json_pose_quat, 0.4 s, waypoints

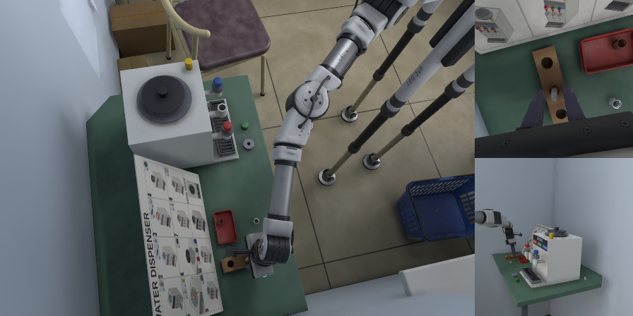R 761 500 49, 20 -3 -98, -10 -99 1, 30. Base. Camera 868 558 1121, -15 -32 -94, -95 30 5
{"arm": {"position": [0.761, 0.500, 0.049], "rotation": [0.011, 0.994, -0.050, 0.101], "gripper": 0.030}, "base": [0.000, 0.000, 0.000]}

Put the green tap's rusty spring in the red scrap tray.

{"arm": {"position": [0.762, 0.499, 0.033], "rotation": [0.010, 0.994, -0.050, 0.101]}}
